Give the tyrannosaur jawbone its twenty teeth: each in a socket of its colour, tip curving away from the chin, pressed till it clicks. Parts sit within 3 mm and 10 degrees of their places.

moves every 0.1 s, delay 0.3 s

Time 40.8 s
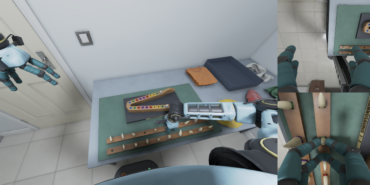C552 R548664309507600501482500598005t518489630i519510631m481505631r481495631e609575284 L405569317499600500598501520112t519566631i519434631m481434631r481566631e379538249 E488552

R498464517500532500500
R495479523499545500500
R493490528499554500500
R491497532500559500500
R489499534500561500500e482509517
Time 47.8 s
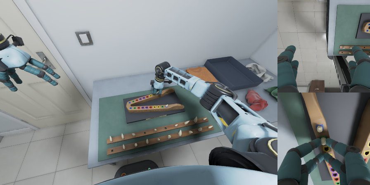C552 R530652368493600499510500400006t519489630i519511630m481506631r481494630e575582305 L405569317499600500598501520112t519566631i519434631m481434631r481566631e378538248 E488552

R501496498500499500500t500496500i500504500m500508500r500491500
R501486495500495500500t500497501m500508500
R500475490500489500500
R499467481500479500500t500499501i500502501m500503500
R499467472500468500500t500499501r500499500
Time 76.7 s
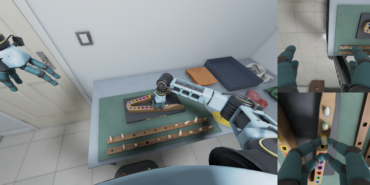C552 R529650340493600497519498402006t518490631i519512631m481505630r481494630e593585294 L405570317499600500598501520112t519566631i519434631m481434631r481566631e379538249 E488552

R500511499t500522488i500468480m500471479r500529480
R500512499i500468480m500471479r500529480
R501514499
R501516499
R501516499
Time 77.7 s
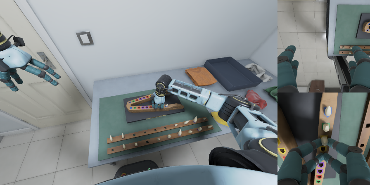C551 R529653341495600498519499402005t518491629i519512630m481504630r481495630e591586296 L405570317500600500598500520112t519566631i519434631m481434631r481566631e379539250 E488552

hold
hold
hold
hold
Rt500516492i500475487m500477486r500523486
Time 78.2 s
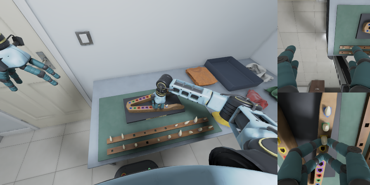C552 R529652340494600497519498402005t518491630i519512630m481504630r481495630e592586294 L405569317499600500598501520112t519566631i519434631m481434631r481566631e379538248 E488552

Rt500506498i500491497m500492496r500508496
Rt500499500i500501500m500501500r500499500
Rt500497500i500503500m500503500r500497500
hold
R501500499
R500498499t500495500i500504500m500507500r500493500
R499489497500499500500t500494500i500503500m500510500r500491500
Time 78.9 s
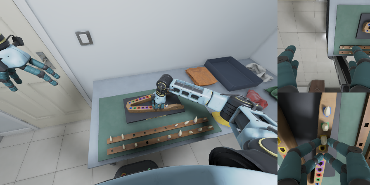C552 R529652340493600497519498402011t518487631i519514631m481507630r481492630e592586294 L405569317499600500598501520112t519566631i519434631m481434631r481566631e379538248 E488552

R495478492500495500500t500496501m500509501r500492501
R483475478500485500500r500495501
R470479461500474500500
R456487443501462500500i500501500m500502500
R448494432501454500500r500499500
R444498426500450501500
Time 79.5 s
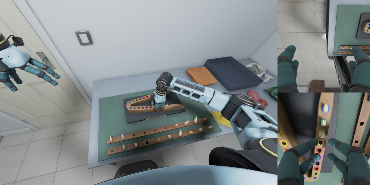C552 R527646337494600496525498403020t518482631i519518631m481517631r481483631e593584294 L405569317499600500598501520112t519566631i519434631m481434631r481566631e378538248 E488552

R444499425499448501500
R444500426499448501500
R445501427500448501500
R447509430500449501500
R450518434500452501500
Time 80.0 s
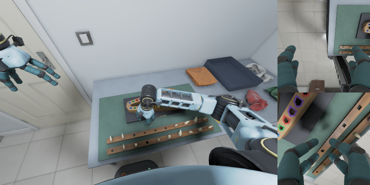C552 R506643309497600494579499439021t518482631i519518631m481518631r481482631e583589298 L405569317499600500598501520112t519566631i519434631m481434631r481566631e379538249 E488552

R461523447499461501500
R472523463499472501500
R485515480499485501500
R495508492
hold
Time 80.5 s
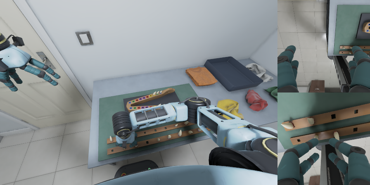C552 R485647282501600494600499503021t518482631i519519631m481519631r481482631e557594300 L405570317499600500598501520112t519566631i519434631m481434631r481566631e379538249 E488552

R501500499500500501500
hold
R500502499
R501514500500499500500
R501526500500498500500t500501499r500501500
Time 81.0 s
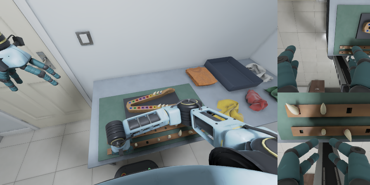C552 R480652275502600493598500521021t518482631i519519631m481519631r481482631e552596299 L405570317499600500598501520112t519566631i519434631m481434631r481566631e379538249 E488552

R502531500t500505498i500495498m500494498r500506498
R502528499t500501500i500501500m500500501r500501500
R501520499t500503499i500495498m500495498r500505498
R501513499t500502501i500498501m500497501r500502501
R501507500t500503501r500503501
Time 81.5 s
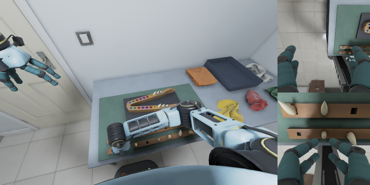C552 R479659276502600493597500523018t518483630i519518630m481518631r481483631e552597297 L405570317500600500598500520112t519566631i519434631m481434631r481566631e379538249 E488552

Rt500503501i500498501m500497501r500502501
Rt500505500i500497500m500496500r500504500
Rt500506500i500496500m500495500r500504500
Rt501500500i500501500m500495500r500504500
Rm500495500r500504500
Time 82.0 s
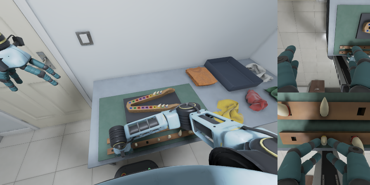C552 R480665276502600493597500523011t518487631i519515631m481513631r481487631e552599296 L405570317500600500598500520112t519566631i519434631m481434631r481566631e379538249 E488552

R501500499t500499499m500495500r500504500
Rr500504500
Rt500506498i500494498m500495498r500505498
Rt500510496i500487495m500489494r500510494
Rt500512495i500483493m500485491r500515491
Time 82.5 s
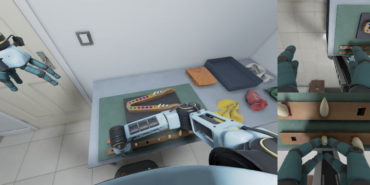C552 R480665276502600493597500523011t519488631i519515631m481507631r481492631e552599296 L405570317500600500598500520112t519566631i519434631m481434631r481566631e379538249 E488552

R501497499t500510496r500514492
R501488499
R502475501500501501500
R505460508500505500500
R509451519500510500500
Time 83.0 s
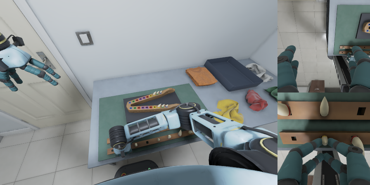C552 R480665276502600493597500523007t519491630i519514630m481505630r481494630e552599296 L405570317500600500598500520112t519566631i519434631m481434631r481566631e379538249 E488552

R518454538500520500500
R526464556500530500500
R532479571500539499500
R536490579500543499500
R537497583500544499500
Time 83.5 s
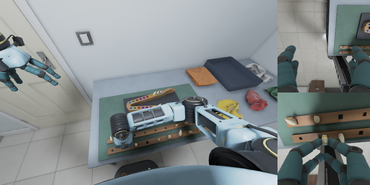C552 R483648284500600493600501508007t519491630i519514630m481505630r481494630e557594301 L405570317500600500598500520112t519566631i519434631m481434631r481566631e379538249 E488552

R538499584500545500500
R538500585501545500500
R539500586501545500500
R540500587501545500500
R540500585501544500500
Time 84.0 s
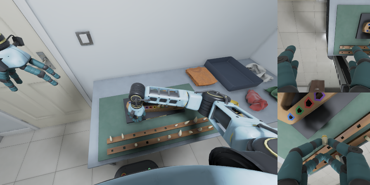C552 R498644319496600493584500446007t519491630i519514630m481505630r481494630e573588302 L405570317500600500598500520112t519566631i519434631m481434631r481566631e379538249 E488552

R535501575501539499500
R529503561501532499500
R520507540501521499500
R511509521502512500500
R505507508
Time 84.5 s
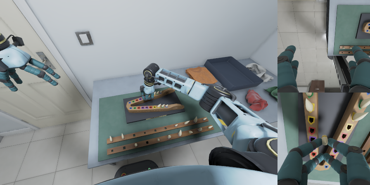C552 R513644355493600496535499406007t519491630i519514630m481505630r481494630e575583304 L405570317499600500598501520112t519566631i519434631m481434631r481566631e379538248 E488552

hold
hold
hold
hold
R500502500499499499500
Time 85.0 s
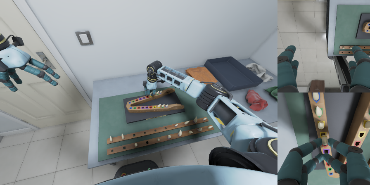C552 R517647363493600499521500402007t519491630i519514630m481505630r481494630e572583306 L405569317499600500598501520112t519566631i519434631m481434631r481566631e379538248 E488552

R500503501498498499500
R499503501
R500503501
R500506499
R501508499
hold
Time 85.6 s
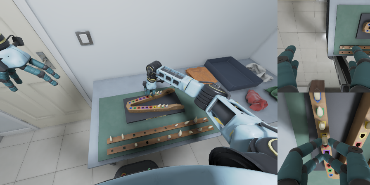C552 R517648363494600497522499403007t519491630i519514630m481505630r481494630e570582306 L405570317499600500598501520112t519566631i519434631m481434631r481566631e379538248 E488552

R501507499
hold
hold
hold
R500504499
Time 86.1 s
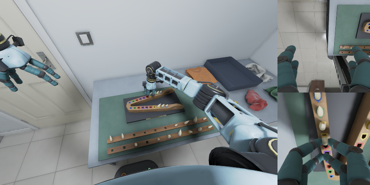C552 R517649364494600498523499403006t519491630i519514630m481505630r481494630e568583307 L405569317499600500598500520112t519566631i519434631m481434631r481566631e379538249 E488552

R500501499499500501500
R500498499
R501495499
hold
R501496498
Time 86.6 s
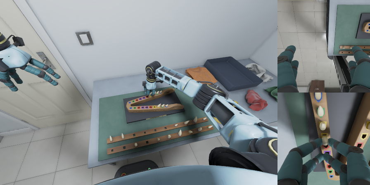C552 R517648364494600497523498403007t519492630i519514630m481505630r481494630e568583307 L405570317500600500598500520112t519566631i519434631m481434631r481566631e379538249 E488552

hold
hold
hold
R501501499
R502503499
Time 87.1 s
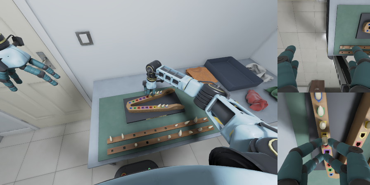C552 R517647364494600497523498403007t519491630i519514630m481505630r481494630e569582306 L405569317499600500598501520112t519566631i519434631m481434631r481566631e379538248 E488552

R502506499
R502508499
R501506499
hold
hold
hold
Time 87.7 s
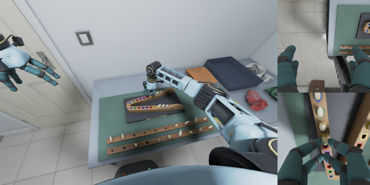C552 R517649364493600496523498403007t519491630i519514630m481505630r481494630e569583306 L405569317500600500598501520112t519566631i519434631m481434631r481566631e379538248 E488552

R501503499t500511495i501480491m500483491r500517491
R501507499t500518490i501471483m500474482r500526483
R501511499t500520489i501468481m500471480r500529480
R500512499t500520489i501468481
R501514498i501468481m500471479
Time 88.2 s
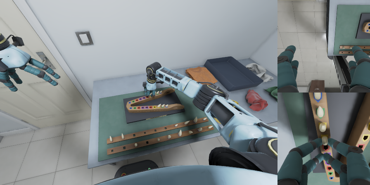C552 R518651364494600497523498403006t519491630i519514630m481505630r481494630e569583306 L405569317500600500598500520112t519566631i519434631m481434631r481566631e379538248 E488552

R501516499i501468481
R501516499
R502514499
R502507499
R502499499
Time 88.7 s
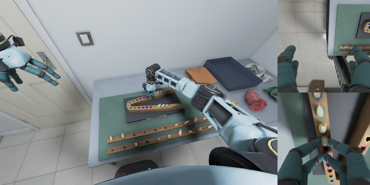C551 R517653365494600497522499403005t519492629i519513629m481504630r481495630e567584308 L405570317500600500598500520112t519566631i519434631m481434631r481566631e379539250 E488552

R502497499
hold
R501498498
hold
hold
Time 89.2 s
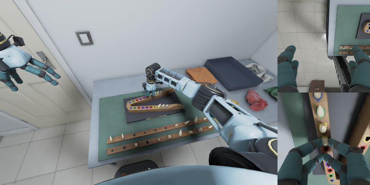C552 R517652364494600496523498403005t519492629i519513630m481504630r481495630e567583306 L405570317500600500598500520112t519566631i519434631m481434631r481566631e379538249 E488552

Rt500521489
hold
hold
R501499499
hold
R501498499
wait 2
Rt500511495i500483492m500484491r500516491
Rt500499500i500499500m500501500r500501500
Rt500498500i500502500m500502500r500498500
R501499499t500497500i500503500m500503500r500497500
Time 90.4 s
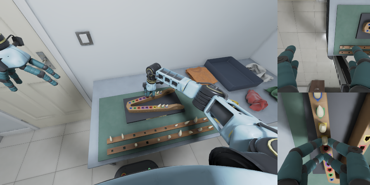C552 R517652363493600496523498403006t519492630i519513630m481504630r481495630e568583306 L405569316500600500598500520112t519566631i519434631m481434631r481566631e379538248 E488552

hold
hold
Rt500499500i500499500m500505500r500496500
Rt500499500i500497500r500495500
R501493499t500494501i500502501m500509501r500491501
R501481499
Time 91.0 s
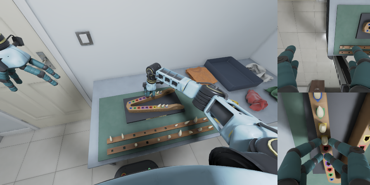C552 R517651364493600497523498403013t519488630i519517630m481508630r481491630e568583306 L405569317500600500598500520112t519566631i519434631m481434631r481566631e379538248 E488552

R504468495500503500500
R511457489500508500500m500503500
R523460477500517500500i500501500
R539472463500528500500e554502477
R553487451500538500500e566503464
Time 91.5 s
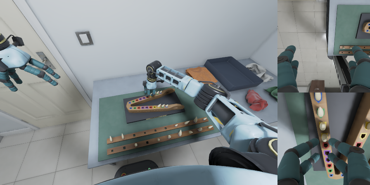C552 R518646363493600497522498402019t519482631i519518631m481517631r481483631e570582306 L405570317500600500598500520112t519566631i519434631m481434631r481566631e379538248 E488552

R561495444500544500500
R565499440499547500500
R567500439499548500500
R567504438499548500500
R568510437499548499500
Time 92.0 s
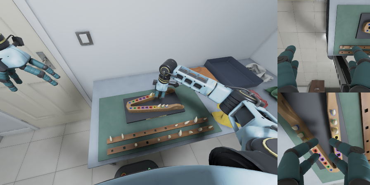C552 R534635348493600502479500402021t519482631i519519631m481519631r481482631e595581295 L405569316500600500598500520112t519566631i519434631m481434631r481566631e379538248 E488552

R567522437499547499500
R565535438499546500500
R556540446499539500500
R543535459499529500500
R527523474499518500500
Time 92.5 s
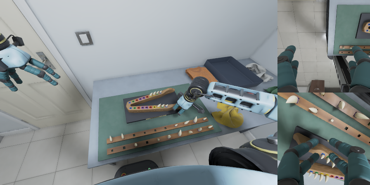C552 R563639322496600507420500440021t519482631i519519631m481519631r481482631e620560271 L404569317500600500598500520112t519566631i519434631m481434631r481566631e378538249 E488552

R514512487499509500500
hold
hold
hold
hold
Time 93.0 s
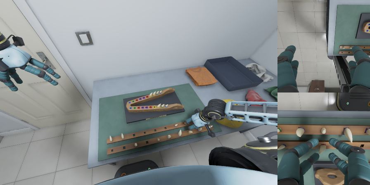C552 R580652306498600507402500478021t519482631i519519631m481519631r481482631e623546263 L404569317499600500598501520112t519566631i519434631m481434631r481566631e378538249 E488552

hold
hold
R499499499
hold
hold
R499500500
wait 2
R500513497504502500500
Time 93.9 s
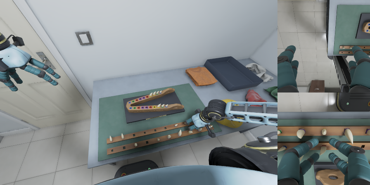C552 R580652306498600507402500478021t519482631i519519631m481519631r481482631e623546263 L405569317499600500598501520112t519566631i519434631m481434631r481566631e378538249 E488552

R500525495507503501500t500501500i500498500r500501500
R500531495t500505499i500493498m500494499r500506499
R500527497t500501500i500499500m500499500r500501500
R500520499501500500500m500499500
R500513499t500504500i500496500m500496500r500504500
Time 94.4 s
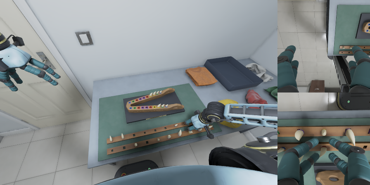C552 R580656306498599510402500480020t519482631i519518631m481519631r481482631e623548264 L405569317499600500598501520112t519566631i519434631m481434631r481566631e378538249 E488552

R500507499r500504500
R499502499t500505500i500495500
Rt500501500i500501500m500496500r500504500
Rt500499500i500501500r500504500
Rm500496501
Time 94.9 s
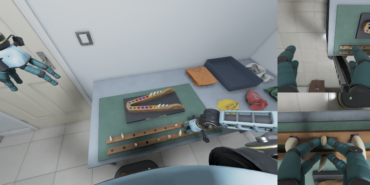C552 R580665306498599513402500481010t519487631i519513631m481514631r481487631e622555265 L404569317499600500598501520112t519566631i519434631m481434631r481566631e378538249 E488552

Rm500496501r500504501
R500500499m500496500r500504500
Rm500495500r500504500
Rt500505498i500493498m500494497r500505497
Rt500509496i500487495m500488494r500511494
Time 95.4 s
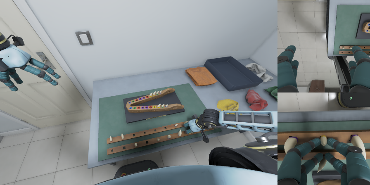C552 R580665306498599513402500481012t519487631i519514631m481509631r481491631e622555265 L404569317499600500598501520112t519566631i519434631m481434631r481566631e378538249 E488552

Rt500512495i500483493m500484491r500515492
R500498499
R500490499t500510496
R498478501500499500500
R489461507500492500500
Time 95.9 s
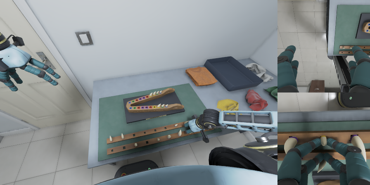C552 R580665306498599513402500481007t519489630i519512631m481505631r481494630e622555265 L405569317499600500598501520112t519566631i519434631m481434631r481566631e378538249 E488552

R476448515500481500500
R455440526499466499500
R437440536498452499500
R426452543497443499500e482564535
R422467544497439499500e466577550
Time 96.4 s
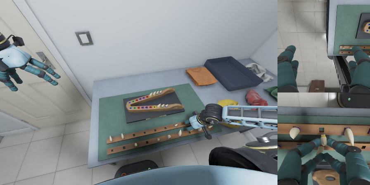C552 R576653308497599513404500472007t519489630i519512631m481505630r481494630e623549264 L404569317499600500598501520112t519566631i519434631m481434631r481566631e378538249 E488552

R421484544498438498500
R423497542499439498500
R428514539500443498500
R438527533501449499500
R457531522501464499500
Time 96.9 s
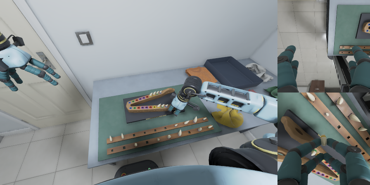C552 R547635325492600504454499411007t519489630i519512631m481505630r481494630e613572279 L404569317499600500598501520112t519566631i519434631m481434631r481566631e378538249 E488552

R476528512502479500500
R491518504
hold
hold
hold
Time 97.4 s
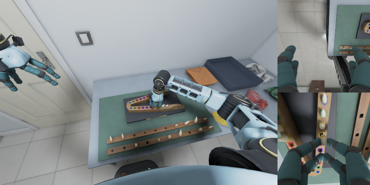C552 R523644338493600497519499402007t519489630i519512631m481505630r481494630e590586295 L405570317499600500598501520112t519566631i519434631m481434631r481566631e379538248 E488552

hold
hold
hold
hold
R502500499
